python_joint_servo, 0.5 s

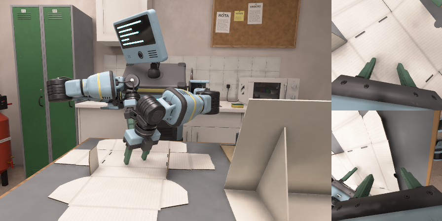R joints 127 28 -80 133 80 -94 15, 398 -54 77, 35 12 -93, -94 3 -35, 76. L joints 123 5 -91 52 -62 91 -93, 571 -14 18, -34 -29 -89, -65 76 0, 60. Torso joints 330. Base. Camera 1279 123 300, -99 -5 -15, -5 100 2
right.servo_j([2.221, 0.483, -1.403, 2.325, 1.388, -1.648, 0.260])
right.gripper.move(0.076)
left.servo_j([2.144, 0.083, -1.589, 0.901, -1.087, 1.587, -1.619])
left.gripper.move(0.060)
torso.move(0.330)
base.move(0.000, 0.000, 0.000)

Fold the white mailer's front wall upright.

right.servo_j([2.208, 0.407, -1.557, 2.261, 1.170, -1.658, 0.269])
right.gripper.move(0.075)
left.servo_j([2.120, 0.079, -1.598, 0.900, -1.094, 1.568, -1.628])
torso.move(0.332)
